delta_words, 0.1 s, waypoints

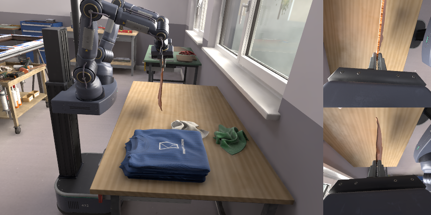R 26 290 1205, 9 84 53, -100 8 3, 3. L 30 305 1469, 9 99 -14, -100 9 0, 4. Base. Camera 1421, 3 41 91, 100 -7 0

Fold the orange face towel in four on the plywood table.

R left 20 down 3 near 1 ccw 1 tipleft 1 close 3 L left 20 down 5 tipnear 2 tipright 3 open 1 B500501500
